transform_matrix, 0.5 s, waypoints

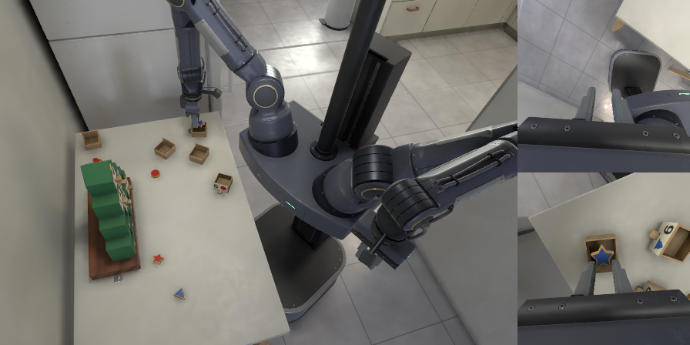R 150 -453 61, 0 0 -100, 65 76 0, 25. L 235 322 295, 0 0 -100, 0 -100 0, 25. Base. Camera 661 361 1012, -45 -41 -80, -73 68 7
right matrix: -0.763 0.646 0.003 0.150 0.646 0.763 0.003 -0.453 0.000 0.004 -1.000 0.061; gripper: 0.025
left matrix: 1.000 0.003 0.004 0.235 0.003 -1.000 0.000 0.322 0.004 0.000 -1.000 0.295; gripper: 0.025
base: 0.000 0.000 0.000

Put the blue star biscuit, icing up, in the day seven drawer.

right matrix: -0.767 0.642 0.002 0.150 0.642 0.767 0.003 -0.455 0.001 0.004 -1.000 0.050; gripper: 0.023
left matrix: 1.000 0.003 0.004 0.235 0.003 -1.000 -0.001 0.322 0.004 0.001 -1.000 0.295
